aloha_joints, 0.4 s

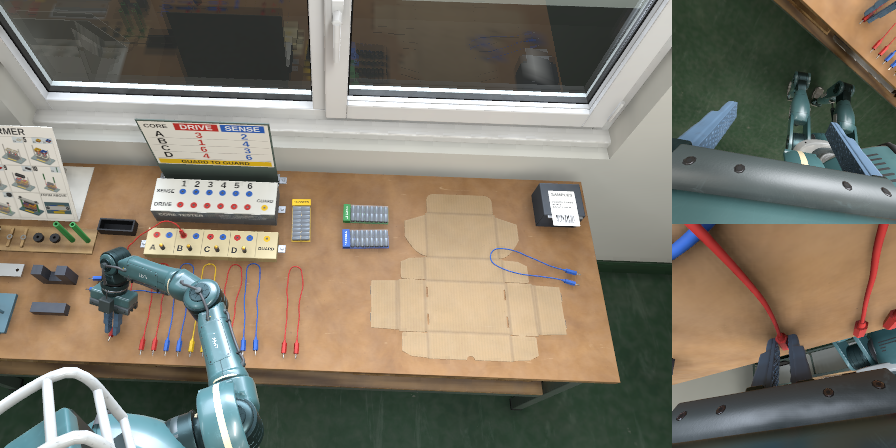R joints 75 3 -95 48 -56 84 -104, 450 59 776, -54 40 -74, -60 -80 0, 13. L joints 18 126 25 130 -35 96 -135, 225 271 1116, 0 0 -100, 0 -100 0, 110. Torso joints 315. Base. Camera -117 -360 2196, 42 -16 -89, -34 -94 1
[0.314, 2.207, 0.434, 2.264, -0.604, 1.673, -2.353, 1.00, 1.306, 0.044, -1.661, 0.834, -0.969, 1.459, -1.821, 0.12, 0.315, 0.000, 0.000, 0.000]

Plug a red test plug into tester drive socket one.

[0.315, 2.209, 0.436, 2.260, -0.600, 1.677, -2.354, 1.00, 1.416, 0.085, -1.716, 0.971, -0.990, 1.404, -1.737, 0.00, 0.314, 0.000, 0.000, 0.000]
